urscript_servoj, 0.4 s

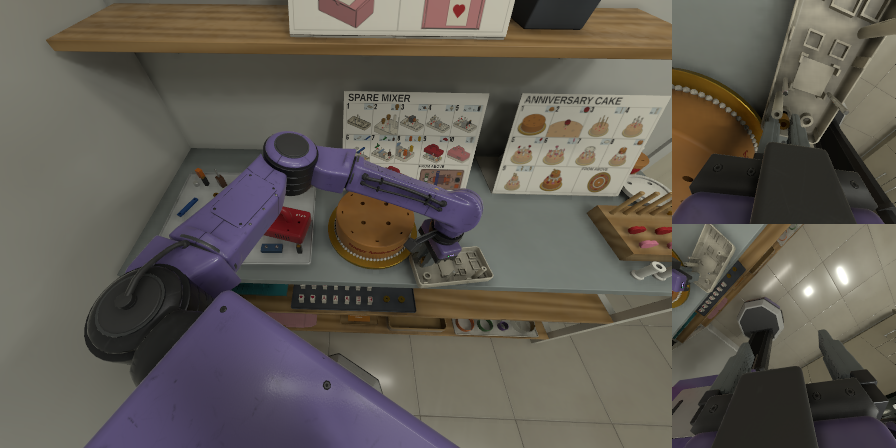R joints 163 73 56 118 8 -152 109, 341 -319 375, 0 0 -100, 0 -100 0, 94. L joints 90 13 76 85 -61 -92 54, 487 -17 41, 0 1 -100, -71 -70 0, 16. Torso joints 778. Base. Head 31 55. Camera 112 37 623, 49 29 -82, 52 -86 0
servoj([2.8504, 1.2795, 0.9852, 2.0516, 0.1451, -2.6473, 1.9054]) # right
rq_move(0) # right
servoj([1.5719, 0.2222, 1.3350, 1.4817, -1.0702, -1.6051, 0.9457]) # left
rq_move(211) # left
set_torso([0.778])
set_base([0.000, 0.000, 0.0000])
set_head([0.5415, 0.9621])

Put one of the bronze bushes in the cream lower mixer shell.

servoj([1.5631, 0.2168, 1.3294, 1.4721, -1.0813, -1.5931, 0.9380]) # left
rq_move(254) # left
set_base([0.000, 0.000, 0.0002])
set_head([0.5393, 0.9617])
